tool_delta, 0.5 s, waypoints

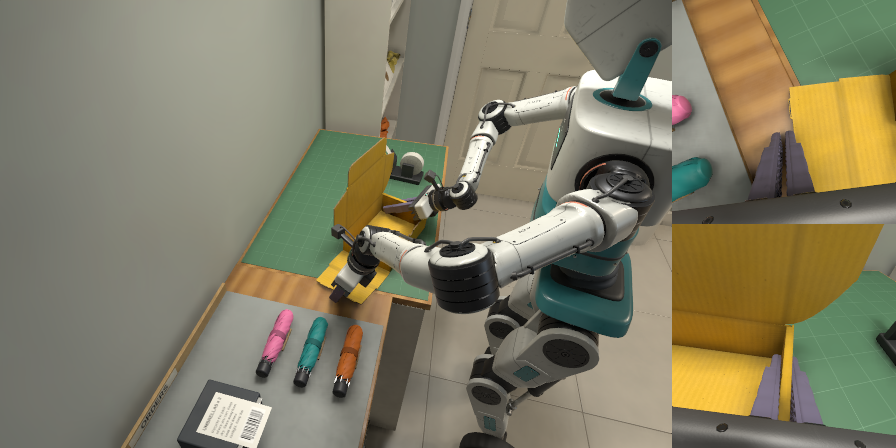R 178 828 1025, -69 55 47, 56 0 83, 10. L 9 835 678, -31 93 20, 52 -1 85, 6. Base. Camera 851, 1 66 75, 100 -1 0

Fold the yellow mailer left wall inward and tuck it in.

R487500508499506501499 L509505486469499491503 B500500500
